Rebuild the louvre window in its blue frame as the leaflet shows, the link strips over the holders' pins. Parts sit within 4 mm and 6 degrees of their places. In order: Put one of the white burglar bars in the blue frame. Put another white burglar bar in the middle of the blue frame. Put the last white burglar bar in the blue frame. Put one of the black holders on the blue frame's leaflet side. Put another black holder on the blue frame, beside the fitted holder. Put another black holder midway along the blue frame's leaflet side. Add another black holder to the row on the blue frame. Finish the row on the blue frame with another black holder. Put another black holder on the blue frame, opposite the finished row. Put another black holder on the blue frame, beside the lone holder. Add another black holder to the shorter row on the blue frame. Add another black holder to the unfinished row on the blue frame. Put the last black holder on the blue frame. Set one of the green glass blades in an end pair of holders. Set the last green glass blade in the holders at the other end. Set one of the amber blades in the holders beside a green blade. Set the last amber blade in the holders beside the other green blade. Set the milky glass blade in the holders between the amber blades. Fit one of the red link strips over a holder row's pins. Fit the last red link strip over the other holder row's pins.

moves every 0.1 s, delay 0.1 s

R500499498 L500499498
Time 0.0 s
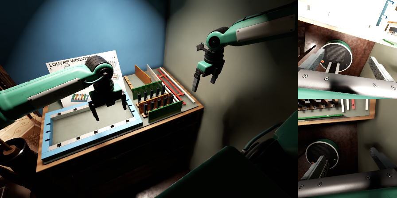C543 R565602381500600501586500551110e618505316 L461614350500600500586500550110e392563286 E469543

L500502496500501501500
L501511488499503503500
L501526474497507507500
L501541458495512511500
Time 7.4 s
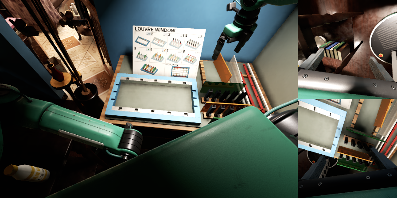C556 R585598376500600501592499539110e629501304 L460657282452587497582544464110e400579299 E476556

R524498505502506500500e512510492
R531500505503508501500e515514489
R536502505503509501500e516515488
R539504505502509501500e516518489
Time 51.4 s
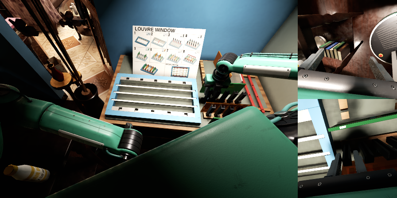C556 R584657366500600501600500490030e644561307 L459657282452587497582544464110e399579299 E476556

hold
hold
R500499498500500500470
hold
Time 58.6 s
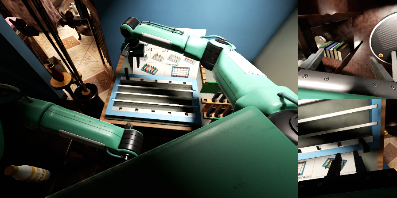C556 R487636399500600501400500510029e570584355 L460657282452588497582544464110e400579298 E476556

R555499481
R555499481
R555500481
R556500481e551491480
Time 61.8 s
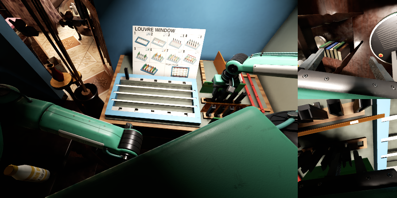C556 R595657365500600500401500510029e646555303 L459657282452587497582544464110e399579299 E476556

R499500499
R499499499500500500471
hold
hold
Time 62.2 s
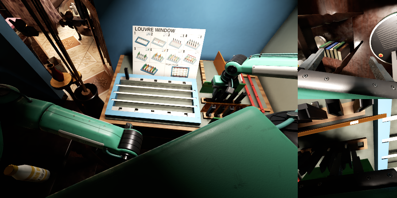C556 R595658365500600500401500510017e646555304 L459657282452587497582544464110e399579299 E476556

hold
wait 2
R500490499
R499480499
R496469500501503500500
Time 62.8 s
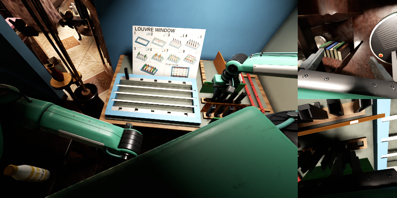C556 R595654365500600500401500510017e647554302 L459657282452587497582544464110e399579298 E476555

R490463501501508500500
R479466505500517499500
R468474510500526500500
R460483514500533500500
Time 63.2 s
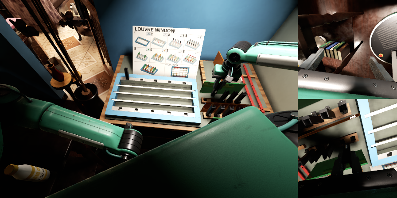C556 R586640368500600501406500535017e646554304 L459657282452587497582544464110e399579299 E476556

R456491515500537500500
R455496514500538500500e479524534
R455497514500539500500e476523534
R455496514501539500500
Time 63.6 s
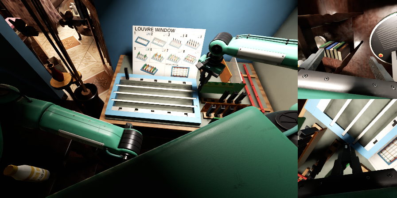C556 R567637375500600500441500580017e637564317 L459657282452587497582544464110e399579298 E476556

R455498513501539500500
R455497515501539500500
R455497515500538500500
R455497514500538501500
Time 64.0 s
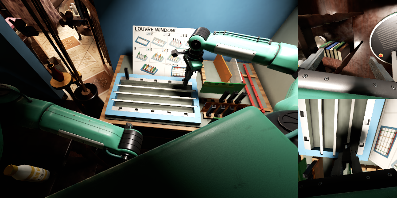C556 R547637382501600500495500600017e624574331 L459657282452587497582544464110e400579299 E476556

R455498514501539501500
R455498514501539500500
R455497514500539500500e458513525
R455497514500538500500e457511523
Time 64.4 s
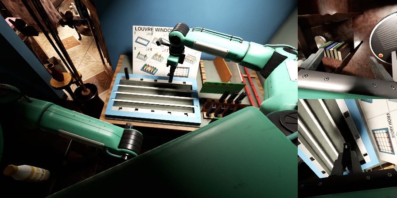C556 R527636389500600500552500585017e607582342 L460657282452587497582544464110e400579298 E476556

R455497514501538500500e456512520
R455497514501539500500e455511518
R455497514501539501500
R455499514501538501500
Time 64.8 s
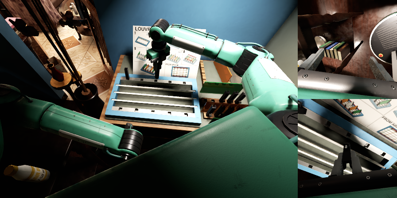C556 R508636396500600501591499542017e588586350 L460657282452587497582544464110e400579298 E476556

R458502513501536500500
R464506511501531500500
R471509508501524501500
R483511505501515501500
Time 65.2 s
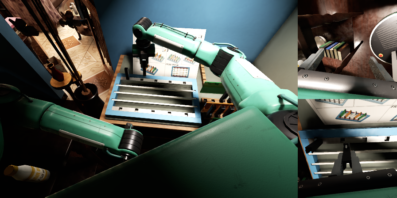C556 R491639402500600501600500493017e572590353 L460657282452587497582544464110e401579298 E476556

R493512501500507500500
R499507499500502500500
hold
hold
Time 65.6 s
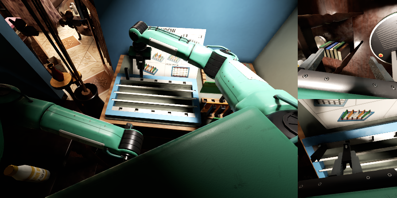C556 R490642402500600501599500490017e569592352 L460657282452587497582544464110e400579298 E476556

R499499498
hold
hold
R500505499
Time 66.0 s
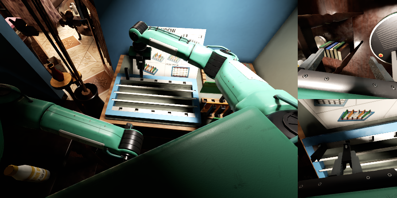C556 R490642402500600501599500490017e569592352 L460657282452587497582544464110e400579298 E476556

R500511498
R499512498
R499509499
R500505499e498499500
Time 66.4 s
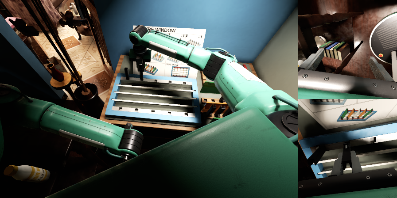C556 R490647402500600501599500490017e569594352 L460657282452587497582544464110e400579298 E476556

R500501498
hold
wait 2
R500500499
R500501499
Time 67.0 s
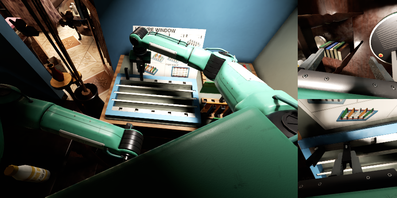C556 R490648402500600501599500490017e569594352 L460657282452587497582544464110e400579298 E476556

R499502499
R499503498
R500504498
R500505498
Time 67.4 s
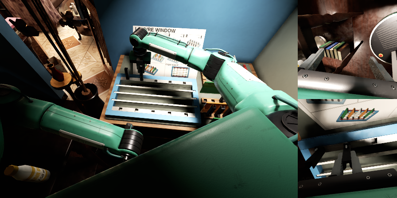C556 R490650402500600501599500490017e569594351 L460657282452587497582544464110e400579298 E476556

R499505499
R499504499
R499504498
R499504498
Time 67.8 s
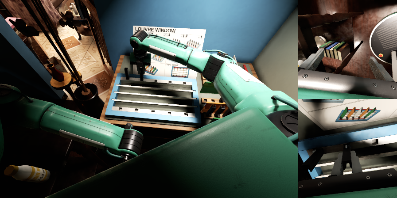C556 R490652402500600501599500490017e568595351 L460657282452587497582544464110e400579298 E476556

R499503499
R499501499
hold
R500499498
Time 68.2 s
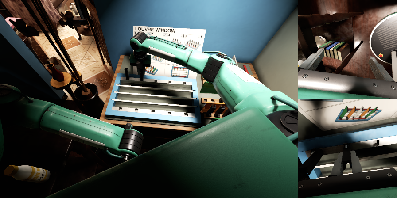C556 R490654402501600501599499490017e568596351 L460657282452587497582544464110e400579298 E476556

hold
R500499499500500500512
hold
hold
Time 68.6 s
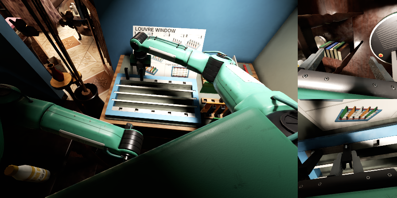C556 R490654402500600501599500490029e568596351 L460657282452587497582544464110e400579298 E476556

R499499498
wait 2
R500497499
R500490499
R500482499
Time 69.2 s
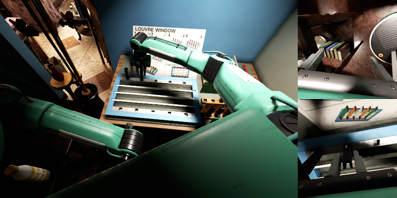C556 R490654402501600501599500490029e568596351 L460657282452587497582544464110e400579298 E476556

R500474498
R501470498
R508473496
R518478493
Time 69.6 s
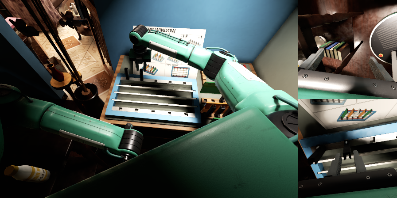C556 R491643402500600501599500490029e571592352 L460657282452587497582544464110e400579298 E476556

R532485488e533493496
R545490484
R553494481
R555497480
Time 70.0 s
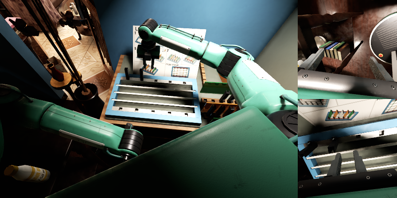C556 R507637397500600501599500490029e590589348 L460657282452588497582544464110e400579298 E476556

R555499480
R555499480
R556499480
R556499480
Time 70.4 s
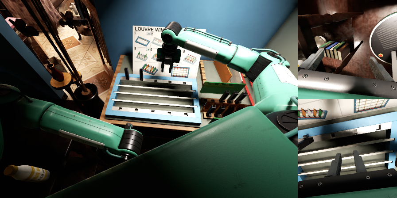C556 R531636388500600501599500490029e613585337 L460657282452587497582544464110e400579298 E476556

R555499480
R555499480e543473468
R555499481e540468467
R555498481
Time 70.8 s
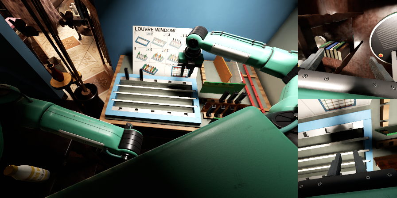C556 R556636380500600501599500490029e632573322 L460657282452587497582544464110e399579298 E476555

R555499480
R555499480
R555499480
R554499481
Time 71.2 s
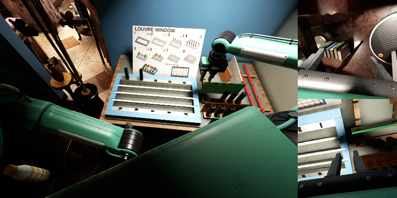C556 R580636372500600501599500490029e645556306 L459657282452587497582544464110e399579299 E476556

R549500483
R543501485
R533504488
R523506491
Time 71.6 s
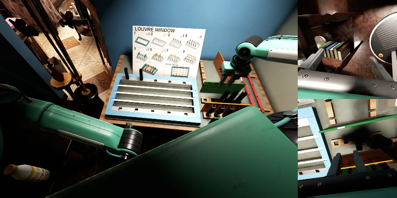C556 R601637365500600501599500490029e649542295 L459657282452587497582544464110e399579299 E476556

R512508494
R503508497
R500505498
hold
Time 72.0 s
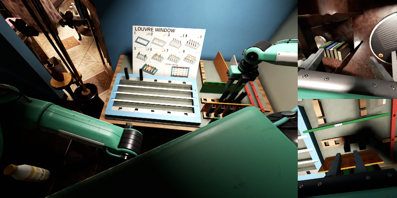C556 R606641364500600501599500490029e649541294 L459657282452587497582544464110e399579299 E476556

R499499499500500500500
hold
R499500499
R500506499
R500512499
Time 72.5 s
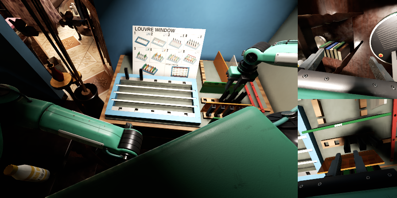C556 R606642364500600501599500490029e649542295 L459657282452587497582544464110e399579299 E476556

R500518499
R499521499500500500500
R499522499
R500520499
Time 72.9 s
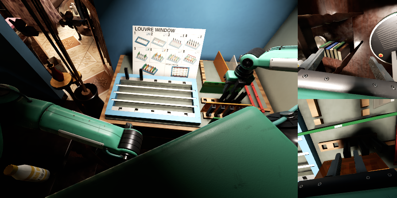C556 R605651364500600500600500490029e648546298 L459657282452587497582544464110e399579299 E476556

R499515499500500500500
R499510498
R500505498
hold
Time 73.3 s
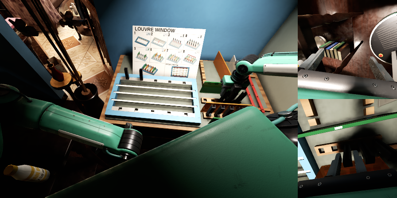C556 R606657364500600500599500490029e648549300 L459657282452587497582544464110e399579299 E476556

hold
R499498499500500500471
hold
hold
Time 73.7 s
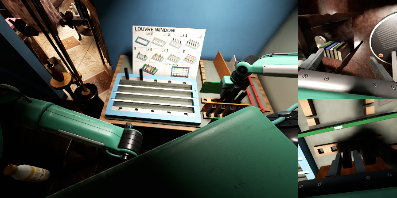C556 R606657364500600500599500490018e648549300 L459657282452587497582544464110e399579299 E476556

hold
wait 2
R500490499
R499480499
R496470500501497500500
